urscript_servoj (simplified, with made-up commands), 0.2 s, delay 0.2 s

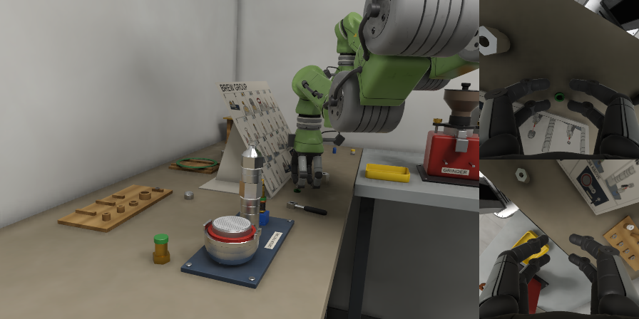R joints 35 -19 77 61 107 163 97, 403 -424 170, 0 0 -100, 90 -43 0, 31, tips 18 -23 146, 18 24 147, -18 24 147, -18 -24 147. L joints -49 9 27 64 137 124 134, 384 -151 13, 0 0 -100, -62 79 0, 26, tips 18 21 130, 18 -21 130, -18 -21 131, -18 21 131. Torso joints 794. Base. Camera -9 682 287, 57 -79 -22, -81 -59 3
right: servoj([0.6123, -0.3355, 1.3362, 1.0582, 1.8652, 2.8424, 1.6997])
right: rq_move(192)
right: set_thumb([0.018, -0.023, 0.146])
right: set_index([0.018, 0.024, 0.147])
right: set_middle([-0.018, 0.024, 0.147])
right: set_ring([-0.018, -0.024, 0.147])
left: servoj([-0.8538, 0.1583, 0.4628, 1.1202, 2.3860, 2.1640, 2.3372])
left: rq_move(203)
left: set_thumb([0.018, 0.021, 0.130])
left: set_index([0.018, -0.021, 0.130])
left: set_middle([-0.018, -0.021, 0.131])
left: set_ring([-0.018, 0.021, 0.131])
set_torso([0.794])
set_base([0.000, 0.000, 0.0000])

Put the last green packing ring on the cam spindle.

right: set_thumb([0.018, -0.024, 0.146])
right: set_middle([-0.018, 0.023, 0.147])
left: servoj([-0.8549, 0.1727, 0.4217, 1.1070, 2.4240, 2.1001, 2.3757])
